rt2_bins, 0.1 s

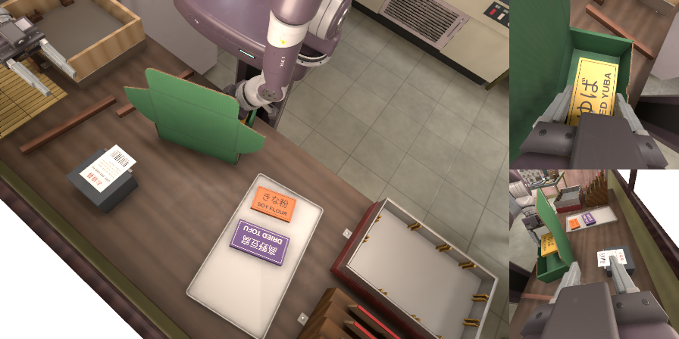R 504 -184 254, 0 88 -48, 100 0 0, 56. L 272 73 116, 15 -54 -83, -96 -27 0, 76. Base. Camera 661 353 795, -41 -14 -90, -56 82 13

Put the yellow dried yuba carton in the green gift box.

0 128 128 128 128 128 128 103 130 125 113 128 128 128 52 128 128 128
